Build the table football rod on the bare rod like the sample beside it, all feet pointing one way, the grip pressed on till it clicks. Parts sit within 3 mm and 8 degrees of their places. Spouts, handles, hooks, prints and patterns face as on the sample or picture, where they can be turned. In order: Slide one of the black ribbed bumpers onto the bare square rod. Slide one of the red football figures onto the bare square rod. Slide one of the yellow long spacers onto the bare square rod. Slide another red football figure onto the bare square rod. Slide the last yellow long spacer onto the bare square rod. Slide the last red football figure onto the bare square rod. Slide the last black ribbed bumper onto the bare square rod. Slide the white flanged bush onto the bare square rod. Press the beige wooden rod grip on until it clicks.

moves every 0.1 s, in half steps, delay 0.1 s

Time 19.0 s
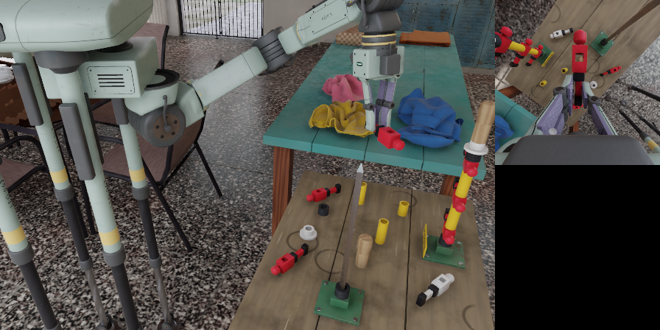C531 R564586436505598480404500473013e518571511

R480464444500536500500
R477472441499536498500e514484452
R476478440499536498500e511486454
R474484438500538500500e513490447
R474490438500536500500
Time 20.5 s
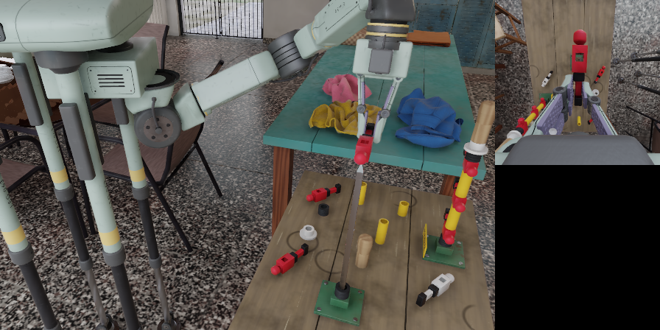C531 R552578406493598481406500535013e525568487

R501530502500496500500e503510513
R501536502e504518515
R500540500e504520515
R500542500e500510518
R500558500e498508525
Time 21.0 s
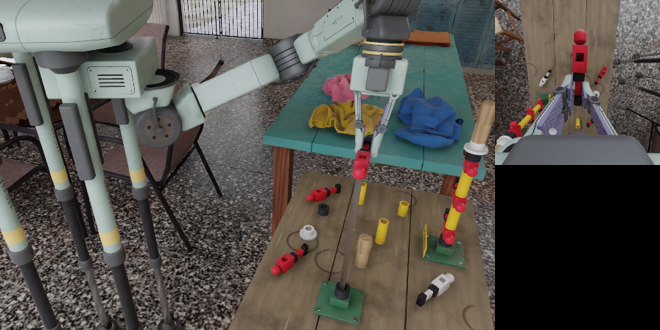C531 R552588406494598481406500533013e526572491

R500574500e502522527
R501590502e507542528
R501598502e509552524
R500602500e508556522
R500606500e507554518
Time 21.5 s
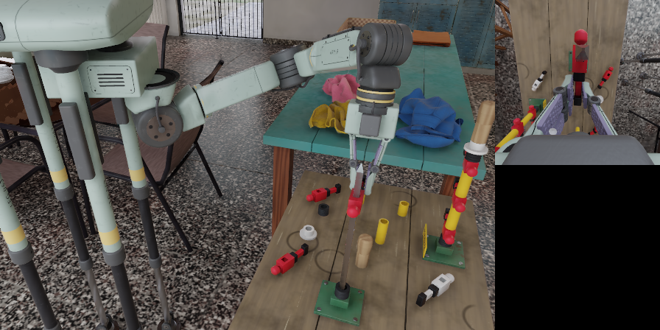C531 R552611406494598481406500533013e527583498

R501602502e504550517
R501604502e503552516
R501602502e502552514
R500602503e502558509
R500592503e502564509
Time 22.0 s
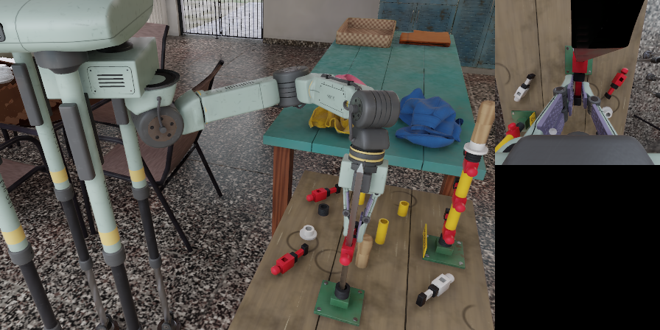C531 R552639406494598481406500533013e528598502

R501580502
R501554502
R501536502500500500514
R501518502
hold
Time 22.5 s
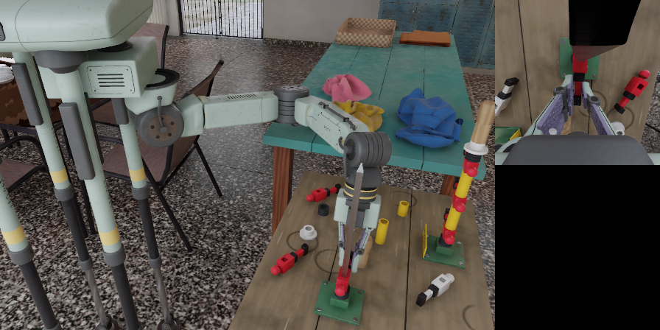C531 R552656406493598480406500533015e528608503

hold
hold
R500500500
hold
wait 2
R501488504500500500527
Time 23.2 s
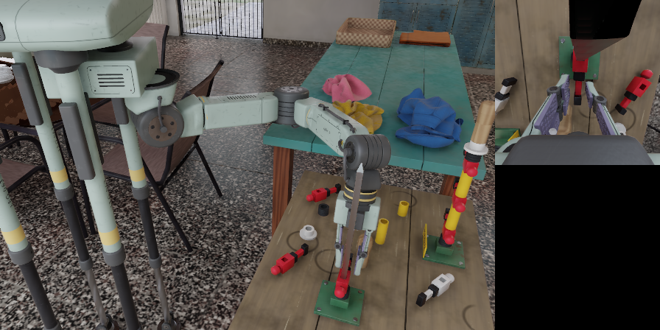C531 R552656406494598480406500533027e528608503

R503472510
R508448522
R512430537500498500500
R519422554497494503500
R524430566493492504500e475470552
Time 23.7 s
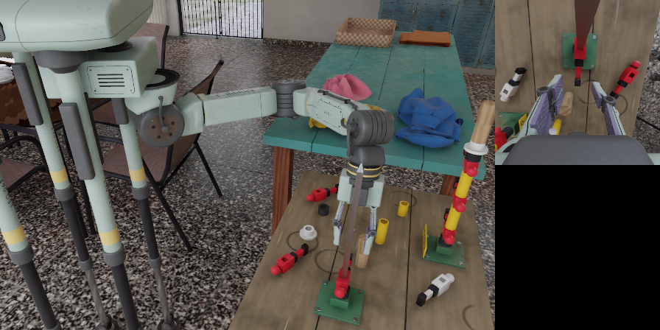C531 R555642414494598479405500531054e526602509

R531448584490488503500
R534472594485482504500
R536494600483480504500
R532512598483480504500e446536573
R530518602483478504500e441540570
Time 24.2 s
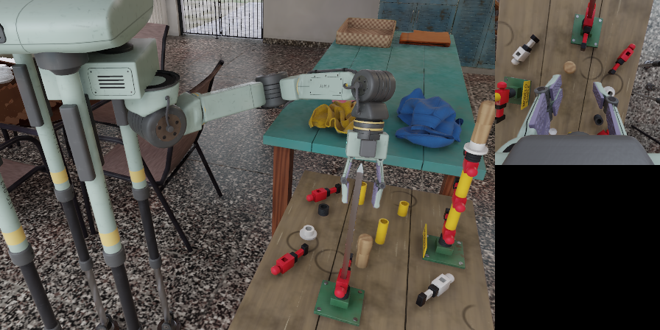C531 R564635440495593465401500515054e514606529

R528518602483478501500e437540565
R525520602484478500500
R523518606484478500500
R519516601484478500500e439534543
R517518605486478499500
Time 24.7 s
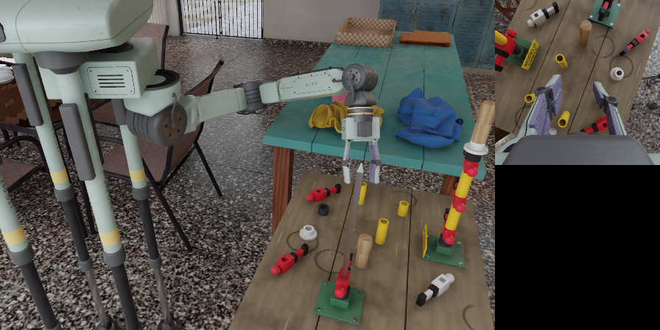C531 R571640468503586450400500494054e496617544

R516520604487478497500
R518524602487478497500e445534525
R515528584489482499500e456530516
R511530564492484499500e466528510
R510528534494490499500e480522504
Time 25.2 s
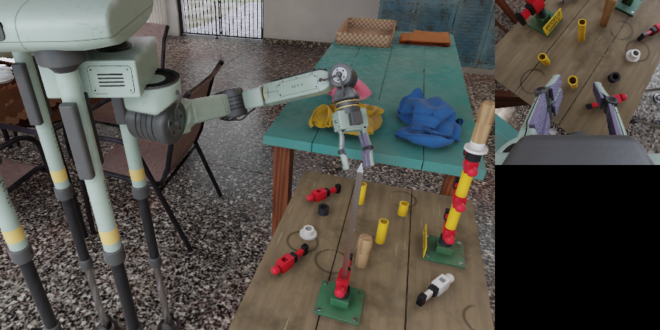C531 R575647493515580441403500476054e483627550

R506524510499496498500
R502516499
hold
hold
hold
R504508492
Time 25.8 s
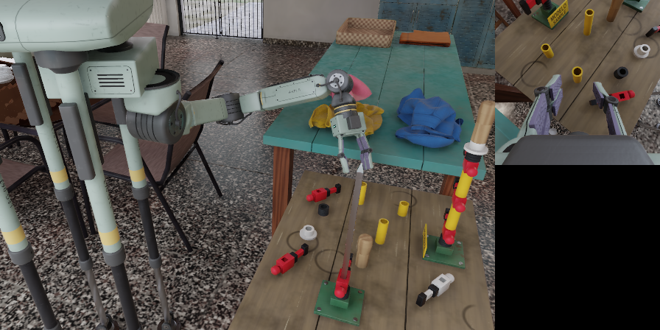C531 R575650494516579441403501474054e481629550

R506520485
R508532475
R507540468500500500484
R507546465
R510546468e507518489
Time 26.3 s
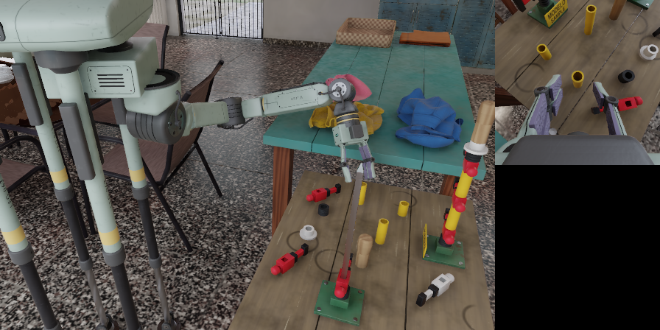C531 R577658488516579441403500474051e483634547

R508538472
R505528478500500500460
R504516486
R502508493
hold
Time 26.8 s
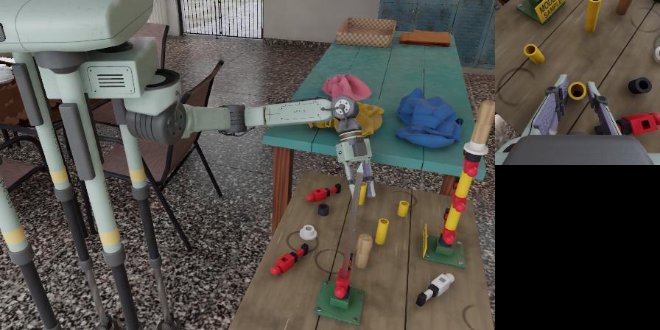C531 R579666482516579441403500474024e485637545

hold
hold
hold
hold
R498502501
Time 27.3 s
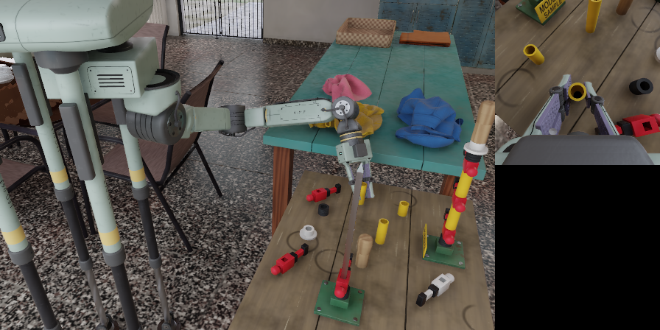C531 R579666482516579441403501474021e485637545

hold
hold
hold
R500488500
R499474498
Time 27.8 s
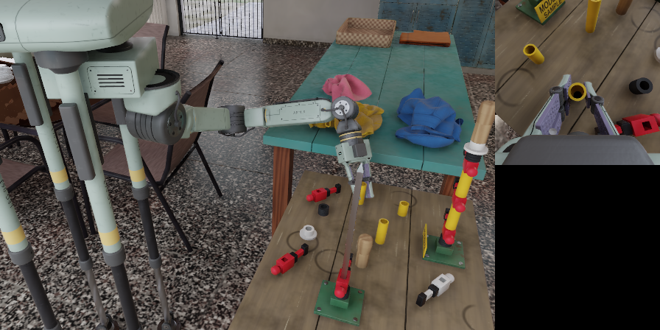C531 R579665482516579441403500474021e485637545

R495456488500504500500
R492442475500508500500e517470502
R487432459500512500500e524462501
R481428446498516501500e530462496
R480426439498518501500e536460491
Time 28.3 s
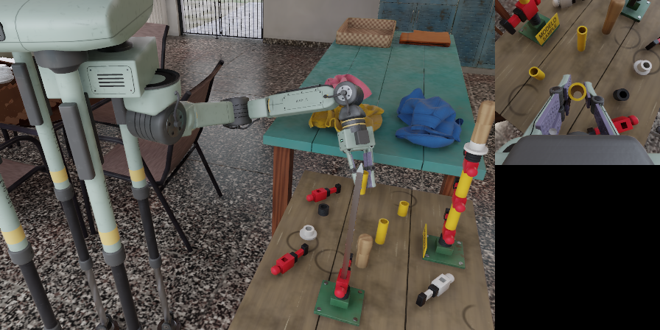C531 R576649474511579440402500482021e490628545

R477426435500520500500
R476424431499520498500
R476426431497520500500
R474424428498522501500e545456473
R474424428500520500500e547450469
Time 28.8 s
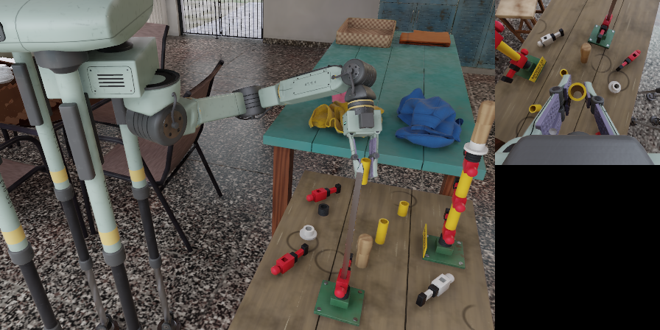C531 R569629455499579439400500502021e502617539

R475424430500520500500e544448468
R475424430498520501500
R478424430498518501500
R477422428497518500500
R475424430497518500500
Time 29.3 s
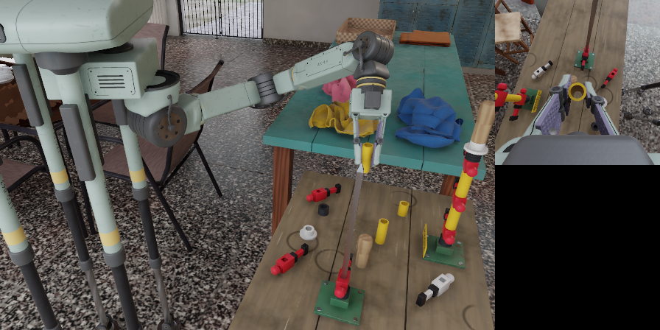C531 R562607435488579440402500520021e514604528

R476424431500516500500e536444446
R476424431500516500500e532438445
R474422428500516500500e531442438
R473428427498516501500e527448436
R474432425497516500500e523452434
